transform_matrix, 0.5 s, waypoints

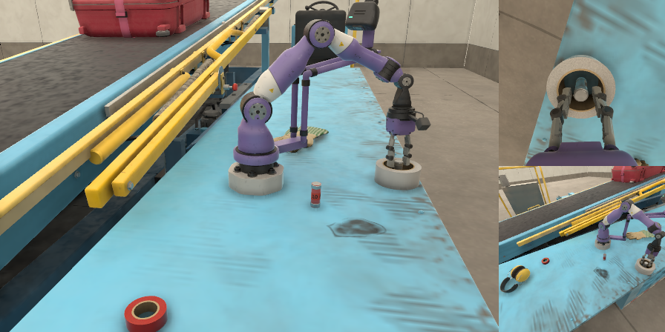R 208 317 810, 10 -3 -99, -32 -95 0, 34. Camera 801 -568 1186, -77 52 -36, 57 82 -1
matrix: 0.943 -0.317 0.100 0.208 -0.315 -0.948 -0.034 0.317 0.106 0.000 -0.994 0.810; gripper: 0.034

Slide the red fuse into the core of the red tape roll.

matrix: 0.738 -0.655 0.163 0.196 -0.610 -0.751 -0.255 0.204 0.289 0.089 -0.953 0.846; gripper: 0.044
